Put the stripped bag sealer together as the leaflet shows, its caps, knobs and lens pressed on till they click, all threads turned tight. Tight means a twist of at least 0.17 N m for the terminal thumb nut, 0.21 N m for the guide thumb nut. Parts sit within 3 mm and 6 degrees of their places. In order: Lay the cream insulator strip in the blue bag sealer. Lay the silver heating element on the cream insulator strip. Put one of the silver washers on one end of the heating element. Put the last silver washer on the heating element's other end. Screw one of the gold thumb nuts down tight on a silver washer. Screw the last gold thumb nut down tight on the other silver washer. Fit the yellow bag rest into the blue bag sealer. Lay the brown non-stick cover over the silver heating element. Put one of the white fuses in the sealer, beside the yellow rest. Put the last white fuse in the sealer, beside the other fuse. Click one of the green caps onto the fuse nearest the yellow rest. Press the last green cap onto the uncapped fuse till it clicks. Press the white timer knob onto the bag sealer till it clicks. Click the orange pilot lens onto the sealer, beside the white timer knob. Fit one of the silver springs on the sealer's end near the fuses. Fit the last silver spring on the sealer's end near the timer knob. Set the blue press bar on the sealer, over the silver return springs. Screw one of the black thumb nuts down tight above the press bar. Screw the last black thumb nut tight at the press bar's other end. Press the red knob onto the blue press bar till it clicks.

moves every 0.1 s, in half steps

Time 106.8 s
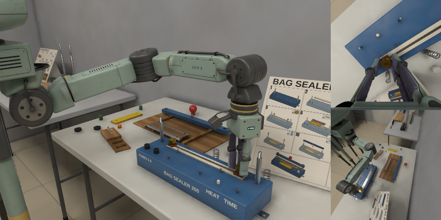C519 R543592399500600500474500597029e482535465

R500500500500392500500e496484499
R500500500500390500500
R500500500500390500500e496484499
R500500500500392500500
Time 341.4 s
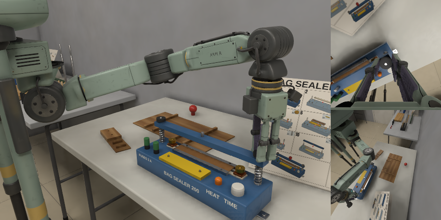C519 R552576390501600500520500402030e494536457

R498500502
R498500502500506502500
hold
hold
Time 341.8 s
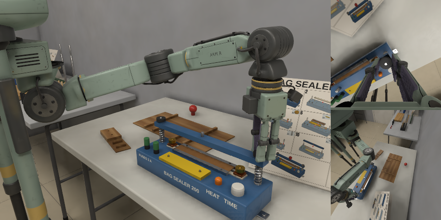C519 R552576390500600500518500402029e494536457

hold
R498500502500504500510
R498500502500504500506
hold
hold
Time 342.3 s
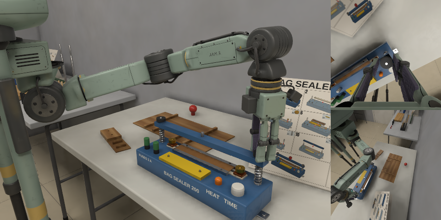C519 R551576390500600500517500401036e494536457

R500488500
R500468502
R497452522500498500525
R492446556500496500500
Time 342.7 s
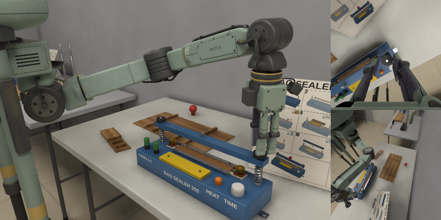C519 R551571391500600500517500401037e494534457

R487458585500494500500e471464567
R483484605500492500500e460464589
R484504611500492502500e459484591
R483514615500492502500e459504591
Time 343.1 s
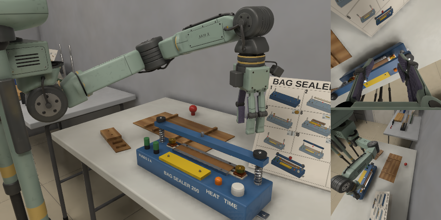C519 R548566411501600500522500402061e487528474

R483514613500492502500e459508583
R484512611502492500500
R483512613502492500500
R483514615500492502500
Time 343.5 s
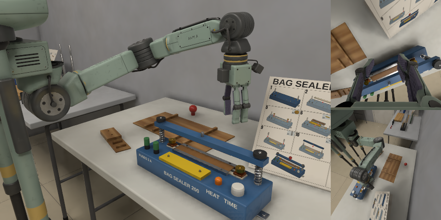C519 R545569435501600500527500404061e478530491

R483514613500492502500e449512564
R483514613502492500500e446508560
R483514615502492500500e441492554
R483514613500492500500e438482548
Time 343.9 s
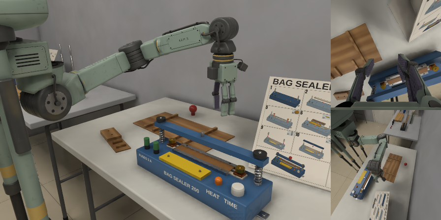C519 R542572458500600500532500405061e467532504

R485512615500492500500e441486542
R483512615500492500500e448504540
R483514613500492500500e453514537
R484514611502492500500e456512531
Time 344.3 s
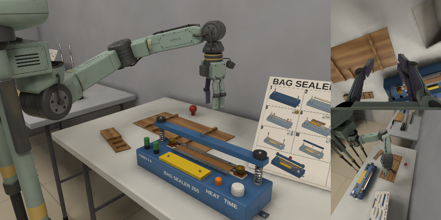C519 R539574481501600499538499407061e455532512

R483514615502492500500e461510526
R484512611500492500500e464510523
R483514613500492500500e469510520
R484514611502492500500e472508516
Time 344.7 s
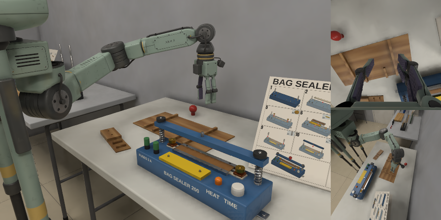C519 R535577505500600499543499410061e447534517

R483514615502492500500e477510513
R483512613500492500500e481510510
R483514615500492500500e486508507
R483514613502492500500
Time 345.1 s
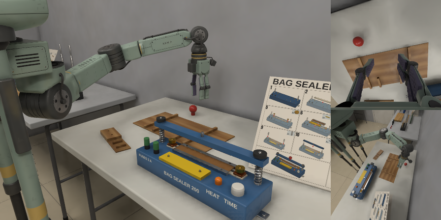C519 R532580528500600499548499412061e444536519

R483516613502492500500
R484520609502492500500
R485528593502494498500
R490534561502496498500
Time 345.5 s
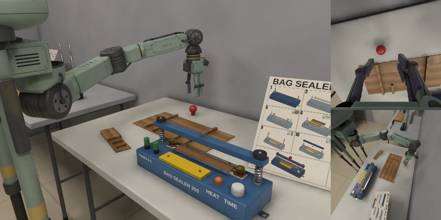C519 R528584550500600499553499415061e445539519

R497530530
hold
R502502500
hold
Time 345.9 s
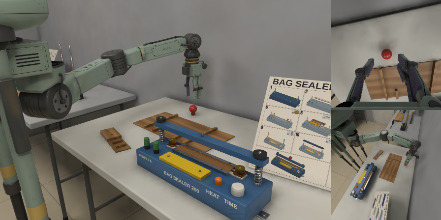C519 R528588554500600500553500415061e446542520

hold
hold
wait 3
R502512500
R504528501e502506500
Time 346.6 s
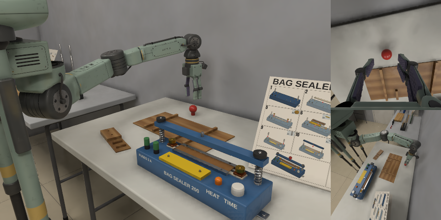C519 R528589554500600500553500415061e446542520

R506546499
R504556499
R502560498
R500556500
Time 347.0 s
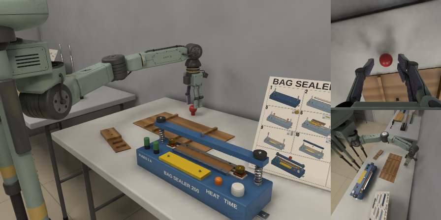C519 R529601554500600500553500415061e446546520

R500540500
R500524500
R500512500
hold
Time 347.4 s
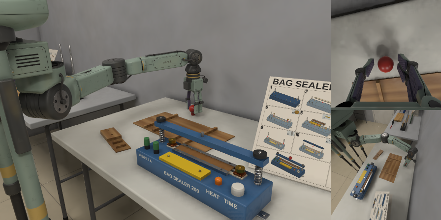C519 R529606554500600500553500415061e445550521

R500500502
R500498502500500500467
R500500500
hold
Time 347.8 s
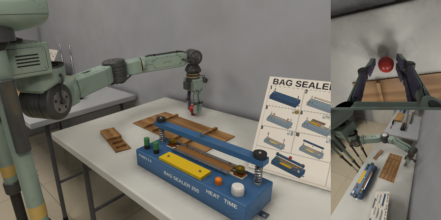C519 R529606554500600500553500415049e445550521

hold
hold
hold
hold
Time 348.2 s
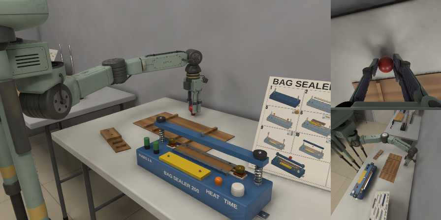C519 R529606554500600500553500415037e445550521

hold
hold
hold
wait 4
R499482494
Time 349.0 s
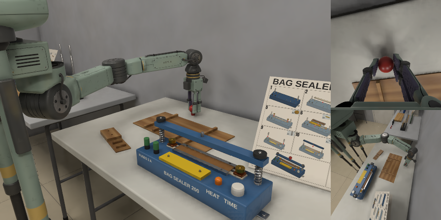C519 R529605554500600500553500415037e445550521

R498464483e491476502
R496452452e482466506
R495452423e475470509
R495458401
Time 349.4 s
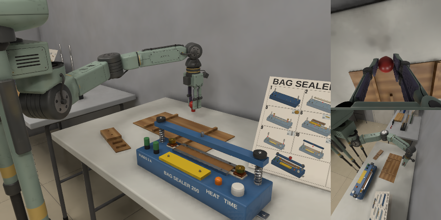C519 R528596543500600501553501415037e441545522

R494462396
R495468394
R495468394e492482500
R495470392e498480498
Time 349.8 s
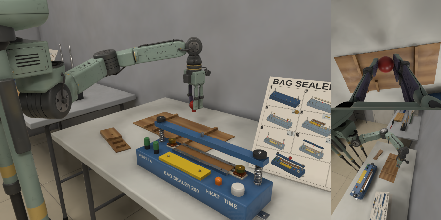C519 R527589521500600501553501415037e437541523

R495468392e505480495
R497468395e512482492
R497468393e517478489
R497470395
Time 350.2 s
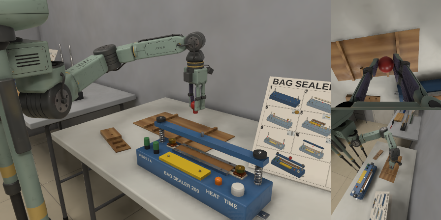C519 R526583499500600501553500415037e439537522

R495470394
R495468394
R495468394e531474480
R495468394e534470477
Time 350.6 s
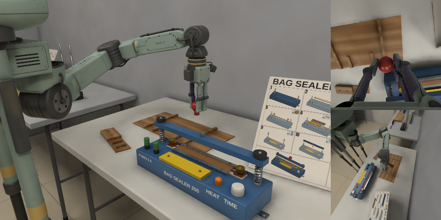C519 R525577478500600501553500415037e444533518

R494470396e537472473
R496470397e542472468
R496470397
R494468396
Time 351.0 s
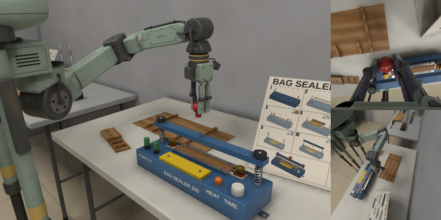C519 R523570456500600500553500415037e453527512

R493468392
R495468394500498500500e548468451
R496470397e544466448
R496474397e545472446
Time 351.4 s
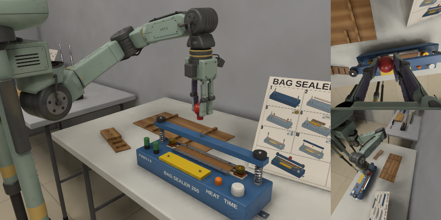C519 R522564435500600501554501416037e462521502

R497482405e542480450
R495500429e530492466
R497516458498500500500e518502482
R500516484
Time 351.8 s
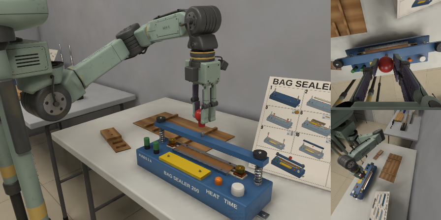C519 R521565422500600500554500416037e469518494

hold
hold
R500500502
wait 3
R502510500
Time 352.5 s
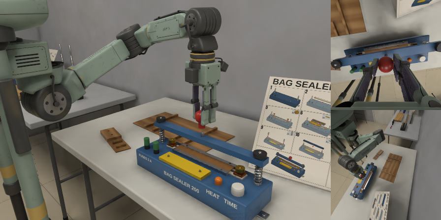C519 R521565422500600500554500416037e469519494

R502520500
R502522500
R500520502
R500520502
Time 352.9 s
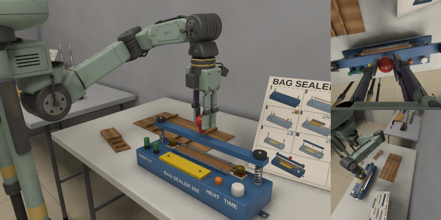C519 R522569422500600500554500416037e470521495

R500522500
R500520500
R500518500
R500520500e500502502
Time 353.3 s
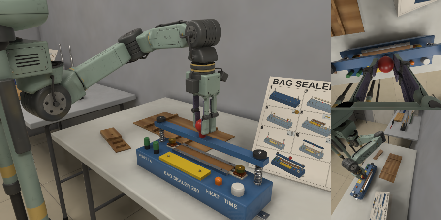C519 R522572422501600500554500416037e470523496

R500524500
R500524500
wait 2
R500518500
R500510500
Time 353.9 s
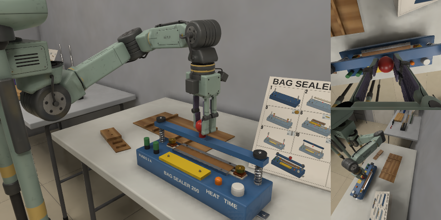C519 R522572422501600500554500416037e470522495

R500502500
R500496500
hold
R500494500
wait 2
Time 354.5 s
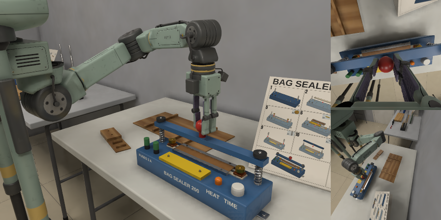C519 R522572422500600500554500416037e470522495

R500494500500500500510
hold
hold
hold
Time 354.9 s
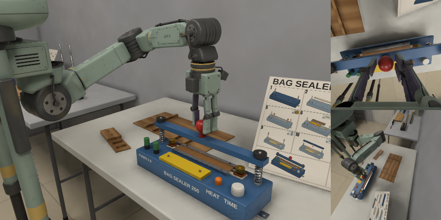C519 R522571422500600500554500416047e470522495

R500494500
R498476500
R498450498e496474489
R497424493e494462482
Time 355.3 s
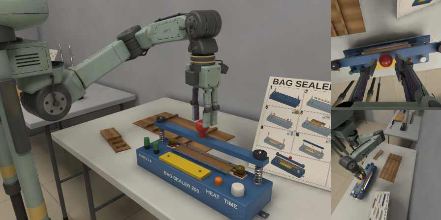C519 R522564422500600500554500416047e470520495

R489410477500500500540e498454471
R477420454500500500540e509462461
R469440430500500500540e528486455
R461462416500500502539e536496449
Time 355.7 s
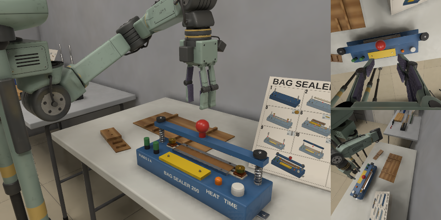C519 R516549411500600500554500416063e471513488

R457476408e531486443
R457480408e526480440
R457480408e537500436
R457482408500500500500e536502432
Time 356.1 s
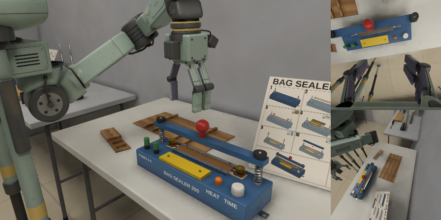C519 R507545392500600500554500416090e478511475

R462484420
R470486440
R483492467
R495498487
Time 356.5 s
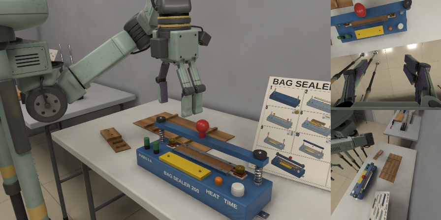C519 R502542382500600500554500416090e481509465

hold
hold
R500500500
hold
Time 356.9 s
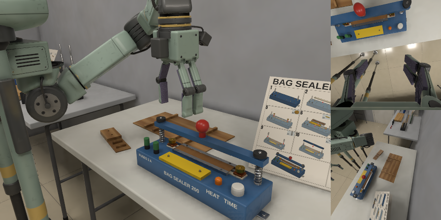C519 R502543381500600500554500416090e481509465

hold
hold
hold
hold
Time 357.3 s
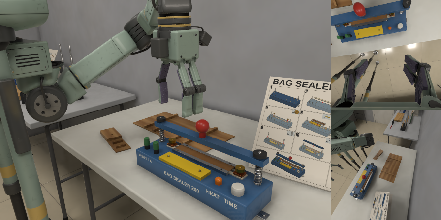C519 R502543381500600500554500416090e481509465

done
